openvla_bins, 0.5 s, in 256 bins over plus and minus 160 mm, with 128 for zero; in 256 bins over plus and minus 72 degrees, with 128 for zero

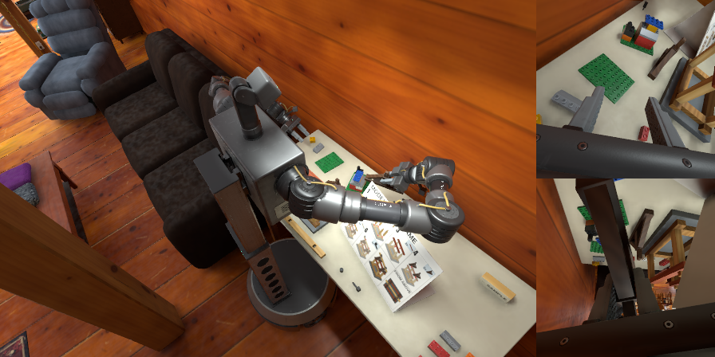R 491 0 1316, -39 9 92, -50 82 -29, 22. L 190 -220 1661, 73 69 3, -54 60 -59, 54. Base. Camera 2105, -19 -61 -77

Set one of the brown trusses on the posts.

24 118 115 104 92 75 1 128 128 128 128 128 128 124 128 128 128
